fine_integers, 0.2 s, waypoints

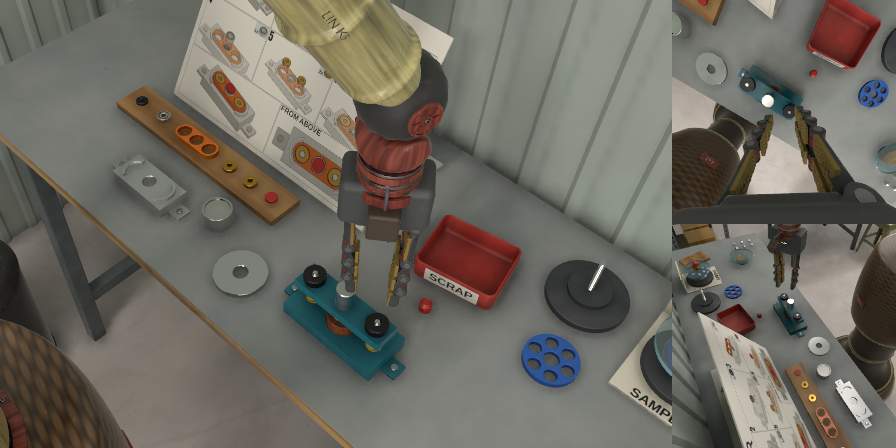R 512 -13 153, 0 0 -100, 78 -63 0, 36. Camera 176 -401 867, 37 52 -77, 84 -54 4
51222,-1254,15254,-28299,-13539,-18,3554

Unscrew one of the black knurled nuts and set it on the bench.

51899,-1450,13907,-30504,-7361,-16,3555
